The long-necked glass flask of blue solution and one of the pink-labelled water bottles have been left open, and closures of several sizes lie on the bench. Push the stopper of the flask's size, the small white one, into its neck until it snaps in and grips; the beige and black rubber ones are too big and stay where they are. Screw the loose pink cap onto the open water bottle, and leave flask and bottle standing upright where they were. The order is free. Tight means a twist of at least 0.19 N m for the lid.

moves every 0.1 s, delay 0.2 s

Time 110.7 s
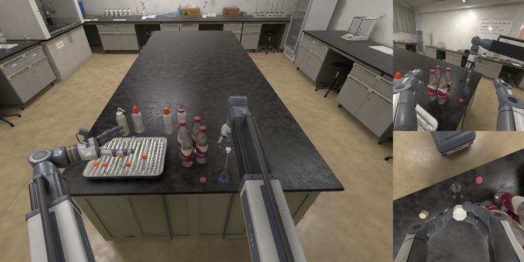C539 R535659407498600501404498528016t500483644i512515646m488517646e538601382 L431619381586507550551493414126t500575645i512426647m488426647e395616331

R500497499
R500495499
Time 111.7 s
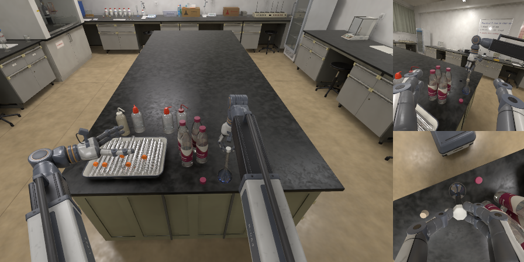C539 R533657406498600501404498529016t500483645i512516646m488517647e535599380 L429619380587507550550493414126t500575645i512426647m488426647e391615330

hold
R500500499
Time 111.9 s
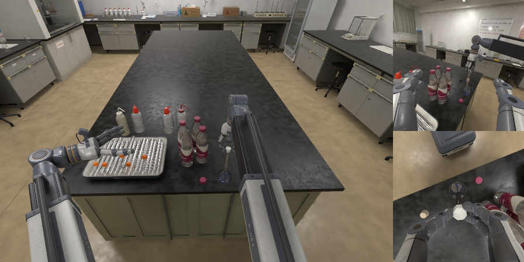C539 R533657406498600501404498529016t500483645i512516646m488517647e535599380 L429619380587507550550493414126t500575645i512426647m488426647e391615330

R500501499
R500502499
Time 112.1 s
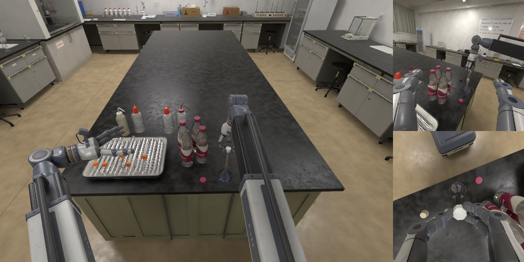C539 R533657406498600501404498529016t500483645i512516646m488517647e535599380 L429619380587507550550493414126t500575645i512426647m488426647e391615330

R500501499
R500501499
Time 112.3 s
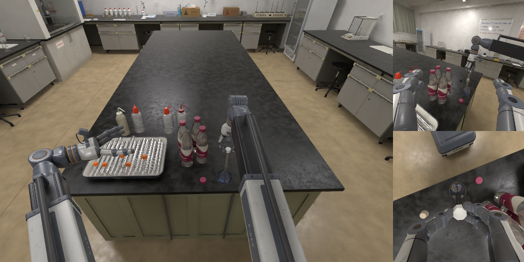C539 R533658406498600501404498529016t500483645i512516646m488517647e535600380 L429619380587507550550493414126t500575645i512426647m488426647e391615330

hold
hold
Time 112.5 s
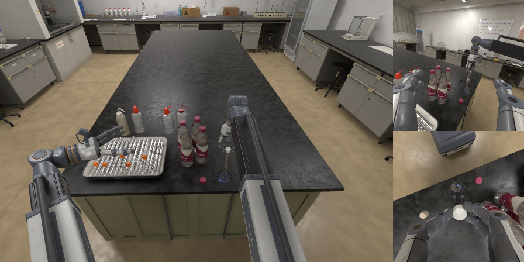C539 R533658406498600501404498529016t500483645i512516646m488517647e535600380 L429619380587507550550493414126t500575645i512426647m488426647e391615330

Rt500511496i500491497m500490497 L506506505498497502500t500492500i500509500m500509500
Rt500500501i500499500m500499500 L512513511496494505500t500488500i500512500m500512500
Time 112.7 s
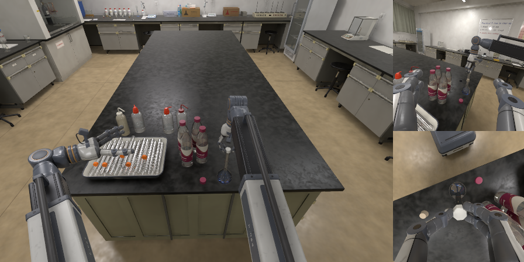C539 R533658406498600501404498529016t500483645i512516646m488517647e535600380 L429619380587507550550493414126t500575645i512426647m488426647e391615330

Rt500499500i500501500m500501500 L518520516494491507500t500489500i500511500m500511500
Rt500498500i500503500m500503500 L521525520492488508500t500491500i500511500m500511500
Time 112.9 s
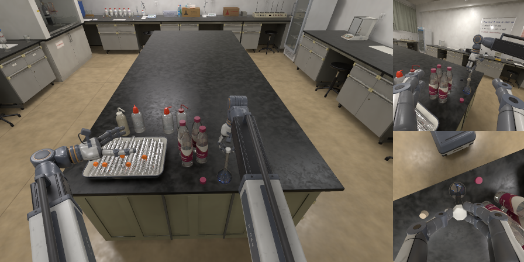C539 R533658406498600501404498529017t500483645i512516646m488517647e535600380 L430621382585509552552492415122t500570646i512432647m488432647e393616330

Rt500497499i500504500m500504500 L523528522491487509500t500493500i500511500m500511500
R501498499t500492500i500509500m500508500 L523529523491486510500t500494500i500504500m500504500
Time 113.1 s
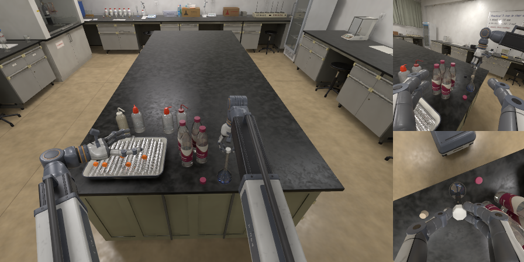C539 R533658406498600501404498529021t500481646i512518647m488519647e535600380 L435628387579519559561491421105t500562646i512440647m488440647e401617330

R500485499500499500500t500487500i500513500m500511500 L523529524491486510500t500494500i500504500m500504500
R497474498501497498500t500490500i500510500 L524529523491486510500t500503500
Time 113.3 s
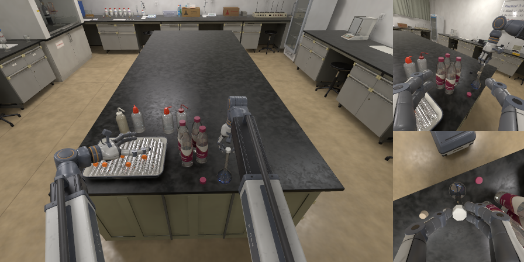C539 R533659406498600501404498529024t500479645i512520647m488521647e535600380 L439632391573525563567490426096t500558646i512445647m488445647e405617331

R490476495503492497500 L525530523491486510500t500495501i500509500m500509500
R483483493506487497500 L525531524491486510500t500497500i500501500m500501500
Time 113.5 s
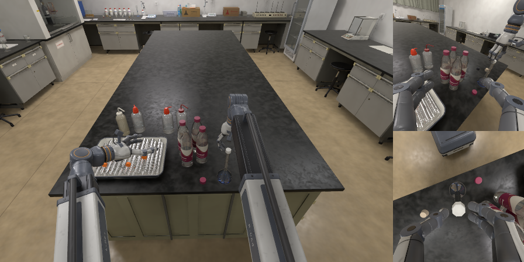C539 R532655406498600501404498528039t500471645i512528647m488528647e535598380 L443639397565535568574490434092t500555646i512446647m488446647e413618332

R480490492508484498500 L527533525492486510500t500493500i500504500m500504500
R479494492508483498500 L528535524493486509500t500499499i500497500m500497500
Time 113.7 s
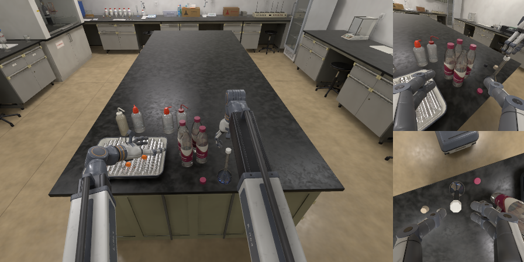C539 R529650405501600505402500518046t500468645i512531647m488531647e530593376 L450648403553546572583492444086t500554647i512451647m488451647e426620335

R479497492508482498500 L530538521496487507500
R479499492509482498500 L530540518501490504500
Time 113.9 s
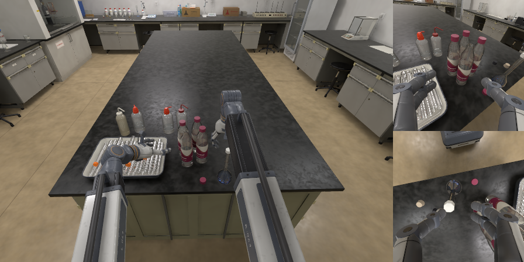C539 R524649403501599511400501505046t500468645i512531647m488531647e526593371 L456656409542553574588495453084t500551646i512451647m488451647e435623339

R479500492509483498500 L529539510508495500500
R479500492508483498500 L525536503513499497500
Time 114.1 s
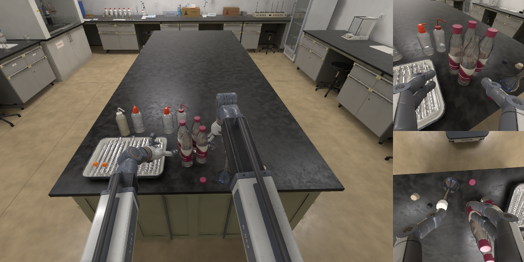C539 R520649402501598518400502492046t500468645i512531647m488531647e522593366 L462665413535554577592498460087t500553646i512449647m488449647e443629341

R479501492508482498500 L519531497514501495500
R480502492508482499500 L514525496512501495500
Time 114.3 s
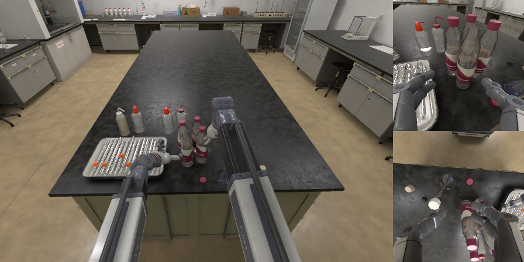C539 R516649401500597523402504483046t500468645i512531647m488531647e521594364 L466671414535548580592499461087t500553646i512448647m488448647e446634341

R481504493507482498500 L509516497509501496500
R483506493507482498500 L506509498506501497500
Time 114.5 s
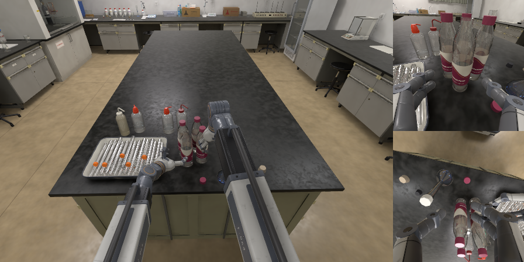C539 R511650399497596529406508467046t500468645i512531647m488531647e517596357 L471678413537537585592500460087t500553646i512448647m488448647e449648337

R485510494506482497500 L503504498
R486513494504482497500 L502500499502500500500
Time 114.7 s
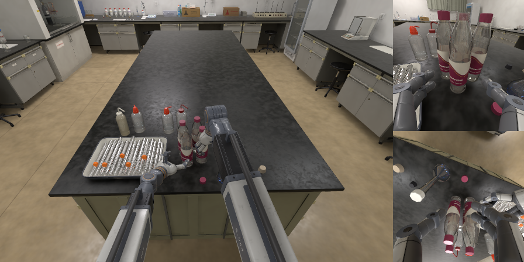C539 R507651398495594533411511455046t500468645i512531647m488531647e515598354 L472681413539532586591500459087t500553646i512448647m488448647e449652337

R489518496502482496500 L501499499
R492522497501481495500
